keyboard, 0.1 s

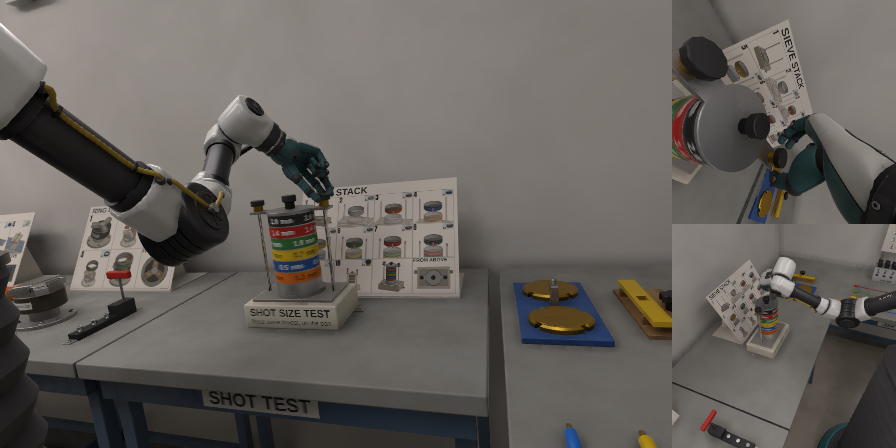R -43 91 931, 52 83 -21, 36 0 93, 42, tips 15 18 124, 23 76 126, 6 76 125, -10 41 61, -22 40 54. Base. Camera 367, -2 17 99, 99 11 0

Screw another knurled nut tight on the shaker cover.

> s1 q9 x2 thumb 0 1 0 ring 0 0 1
